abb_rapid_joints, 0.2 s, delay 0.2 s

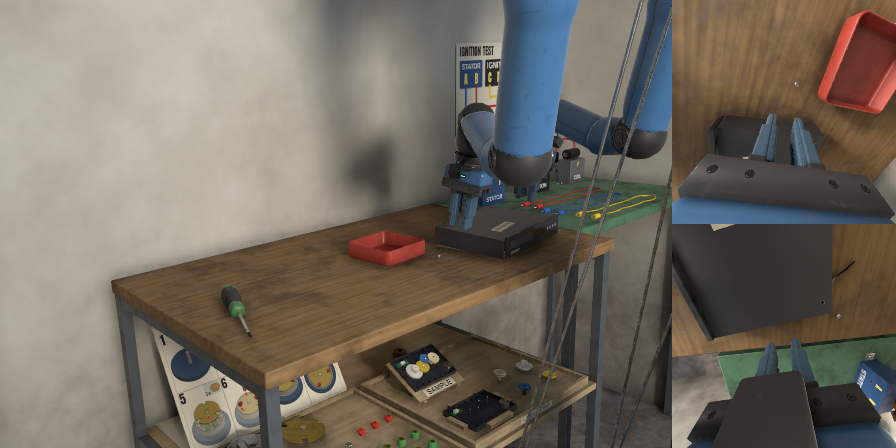R joints 21 8 95 5 -95 -120, 498 -354 83, 17 3 -99, 97 17 17, 22. L joints -39 11 92 -7 -96 -43, 447 -42 80, 17 3 -98, 97 16 17, 22. Torso joints 734. Base. Camera -465 1035 427, 76 -61 -24, -63 -77 -4
T_ROB_R: MoveAbsJ [20.9,8.4,95.2,5.2,-95.1,-119.9], vmax, fine, tool0;
T_ROB_R: g_MoveTo 21.6;
T_ROB_L: MoveAbsJ [-38.7,10.7,91.7,-7.4,-95.6,-43.3], vmax, fine, tool0;
T_ROB_L: g_MoveTo 22.1;
Set_torso [733.6];
Set_base [0.0,0.0,0.0];

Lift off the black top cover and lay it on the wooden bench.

T_ROB_R: MoveAbsJ [20.8,8.2,93.4,5.0,-93.2,-119.9], vmax, fine, tool0;
T_ROB_L: MoveAbsJ [-38.6,10.5,90.5,-7.3,-94.1,-43.1], vmax, fine, tool0;
Set_base [0.1,-0.1,0.0];
